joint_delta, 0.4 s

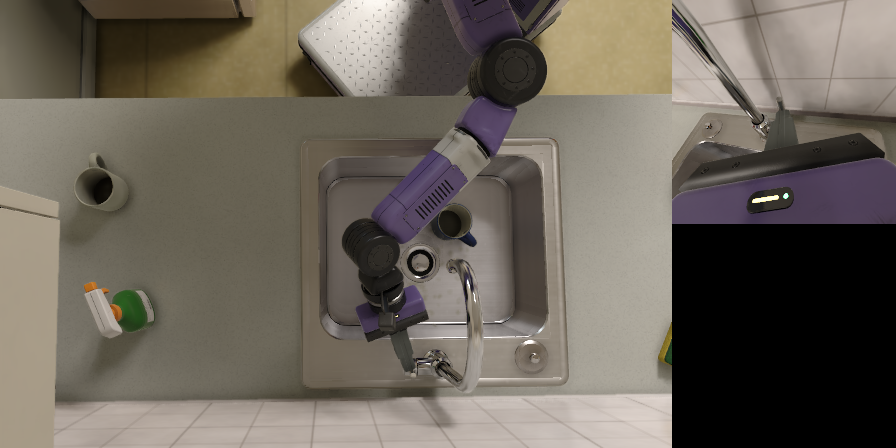R joints -83 82 94 77 -29 -67 100, 796 641 1043, 27 77 -58, 94 -33 0, 0. Torso joints 468. Camera 808 434 2159, -7 -6 -100, -77 64 1

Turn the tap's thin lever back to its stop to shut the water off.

R500500499499500501502501
